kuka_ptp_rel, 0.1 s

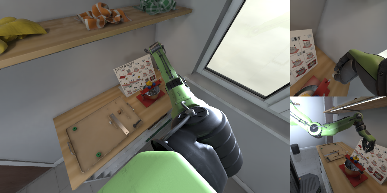R joints 41 41 64 -91 56, 549 -592 304, 0 1 -100, 17 -99 -1, 7, tips 15 33 124, 24 55 125, 7 55 125, -10 43 55. Torso joints 853. Base. Head -41 53. Camera 106 -49 800, 46 -40 -80, -65 -76 0

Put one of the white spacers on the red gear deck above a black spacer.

PTP_REL {A1 -1.04, A2 0.22, A3 -1.02, A4 1.26, A5 1.33}
GRIP(0.0)
